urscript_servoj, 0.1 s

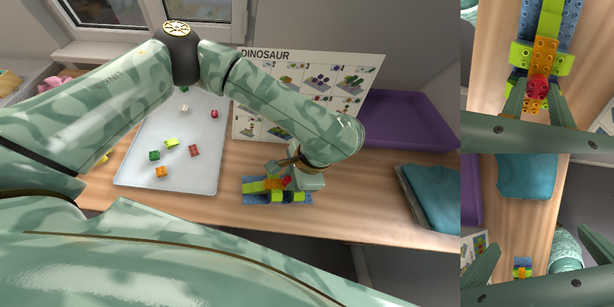R joints 164 77 -126 96 -136 149 -166, 417 -488 356, 0 0 -100, -85 -53 0, 110. L joints 101 -5 -102 99 115 -94 61, 365 -94 92, 0 0 -100, 95 32 0, 30. Torso joints 232. Base. Camera 175 20 508, 46 15 -87, 31 -95 0
servoj([2.8644, 1.3432, -2.1908, 1.6723, -2.3817, 2.6071, -2.8935]) # right
rq_move(0) # right
servoj([1.7690, -0.0818, -1.7725, 1.7332, 2.0113, -1.6446, 1.0670]) # left
rq_move(185) # left
set_torso([0.232])
set_base([0.000, 0.000, 0.0000])

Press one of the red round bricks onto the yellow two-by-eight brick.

servoj([2.8622, 1.3431, -2.1901, 1.6715, -2.3804, 2.6054, -2.8927]) # right
servoj([1.7591, -0.0795, -1.7779, 1.7318, 1.9991, -1.6393, 1.0630]) # left
rq_move(255) # left
set_base([0.000, 0.000, -0.0001])
